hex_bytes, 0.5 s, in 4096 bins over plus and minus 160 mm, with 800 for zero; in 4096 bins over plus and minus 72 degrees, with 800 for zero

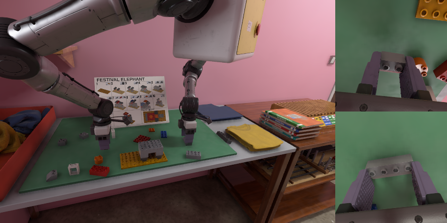R 116 442 740, 0 100 0, 18 0 -98, 56. L -255 424 625, 0 100 0, 23 0 -97, 31. Base. Camera 486, 2 38 92, 100 -4 0

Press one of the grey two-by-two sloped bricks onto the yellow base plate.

800800800800800800800BA1A9A8298047FB7A1FF6800800800
